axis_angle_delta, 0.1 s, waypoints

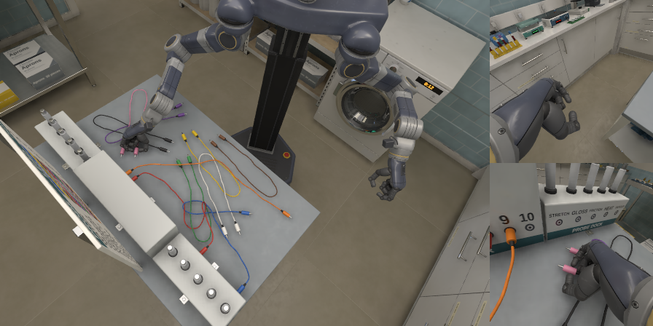R 450 -493 -4, 41 10 -91, 22 -98 0, 8, tips 18 30 106, 18 63 108, 6 43 74, -10 41 66, -21 39 59. L 443 399 131, 24 -35 -91, -82 -57 0, 9, tips 17 -30 106, 18 -65 108, 7 -43 74, -10 -40 66, -21 -39 60. Base. Camera 920 -46 982, -48 -2 -88, -22 97 10

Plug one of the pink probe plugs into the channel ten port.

right position: 0.0 0.0 -0.1; rotation: 0.08 -0.22 -0.97 0.6; gripper: 0.4; thumb: -0.1 0.1 0.0; index: 0.0 -0.5 0.0; middle: 0.0 0.0 -0.2; ring: 0.0 -0.1 -0.1; little: 0.0 0.0 -0.1
left position: 0.0 0.0 0.0; rotation: 0.99 0.01 0.11 0.3; gripper: 0.9; thumb: -0.1 0.0 0.0; index: 0.0 0.0 0.0; middle: 0.0 0.0 0.0; ring: 0.0 0.0 0.0; little: 0.0 0.1 -0.1
base: 0.0 0.0 0.0
